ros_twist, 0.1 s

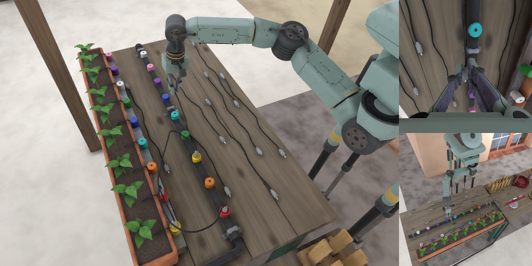R 637 -508 107, 8 -3 -100, 100 -4 8, 11. Base. Camera 888 274 841, -26 -57 -78, -91 41 0

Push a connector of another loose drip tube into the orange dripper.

twist: {linear: {x: 0.108, y: 0.170, z: 0.230}, angular: {x: 0.83, y: -0.67, z: -0.52}}
gripper: {position: 0.000}
cmd_vel: {linear: {x: 0.000, y: 0.000}, angular: {z: 0.00}}
